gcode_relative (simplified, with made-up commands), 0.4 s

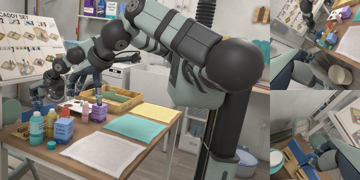R 658 -28 134, 1 0 -100, 95 -30 0, 0, tips 14 33 104, 18 45 105, 3 42 104, -11 40 102. L 409 277 284, 0 0 -100, -76 64 0, 81, tips 13 10 103, 18 -89 104, 3 -89 105, -11 -90 102. Base. Camera 309 889 480, -4 -97 -25, -99 1 12

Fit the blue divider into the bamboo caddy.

T1 G91 G1 X-24.0 Y-50.5 Z17.3 A-0.3 B0.4 C0.0 S0.0
T1 M100 (middle) -0.2 0.7 1.0
T1 M100 (ring) 1.0 -2.5 -1.0
T2 G91 G1 X0.0 Y0.3 Z-0.1
